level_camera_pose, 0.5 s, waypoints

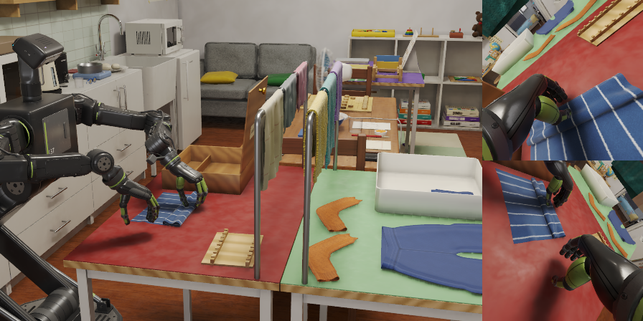R -307 693 1632, 0 100 0, 89 0 46, 50, tips 15 14 125, 21 79 126, 4 80 125, -12 80 122, -27 82 109. L -166 720 1823, 7 100 -7, -97 8 24, 22, tips 15 -29 125, 21 -65 125, 4 -66 125, -12 -66 122, -28 -68 109. Base. Camera 1527, 0 30 95, 100 1 0
R423673658500600500589500546050t500500500i500500500m500500500r500500500l500500500 L459680706507600493403508524022t500500500i500500500m500500500r500500500l500500500 B500500500

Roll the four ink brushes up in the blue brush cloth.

Rl500501500 L456680706507600493403508524022t500501500l500499500
